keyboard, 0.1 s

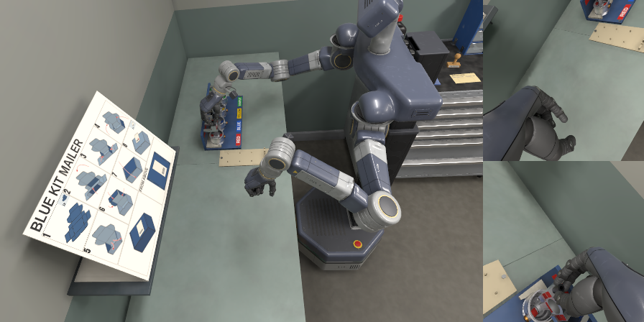R -212 918 1002, 1 100 0, -91 0 -40, 4, tips 13 37 124, 24 57 126, 7 56 126, -10 40 61, -21 39 56. L 3 833 556, 24 96 -11, 87 -26 -43, 12, tips 15 -27 124, 15 -65 125, 7 -43 74, -10 -40 66, -22 -39 60. Base. Camera 1074, -7 77 64, 100 9 0

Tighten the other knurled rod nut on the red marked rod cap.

R> f1 s1 e11 x4 thumb 1 1 0 middle 0 -2 -1 ring 0 0 -1 L> x1
